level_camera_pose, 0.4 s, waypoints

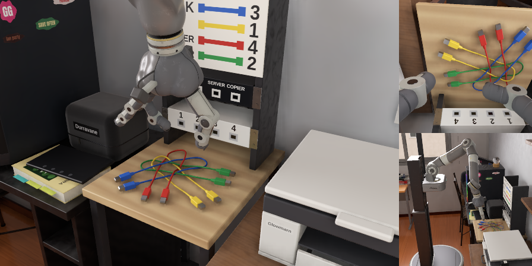R -39 314 654, 8 97 22, -86 -5 52, 58, tips 0 -51 175, 30 121 160, 0 30 160, -30 121 160. Camera 495, 0 44 90, 100 0 0
R490578414508597522414495552058t500500500i500500500m500500500r500500500

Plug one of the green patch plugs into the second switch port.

R491584420509597524414495552031t500520482i500504496m500493500r500504496
